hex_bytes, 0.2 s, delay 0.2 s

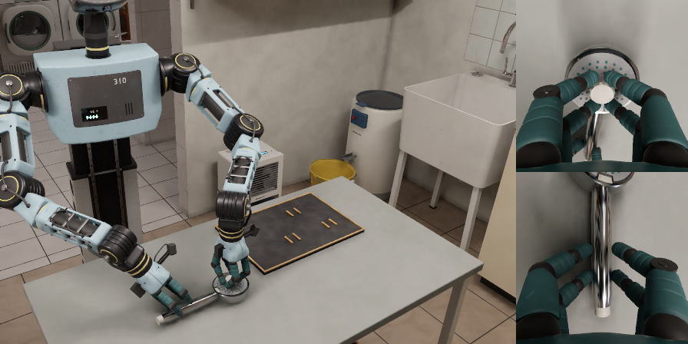R -161 900 970, 60 80 3, 54 -37 -75, 21, tips 19 -18 131, 19 18 131, -19 18 131, -19 -19 131. L -41 887 1049, 0 100 0, 70 0 -72, 5, tips 19 10 131, 19 -11 131, -19 -9 130, -19 11 130. Base. Camera 932, 2 48 88, 100 -3 0

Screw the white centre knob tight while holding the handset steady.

800800800800800800D058008008008008008008008008008008008007F98068027FC80284ED8780386C80180079281180079180680086C812800800800
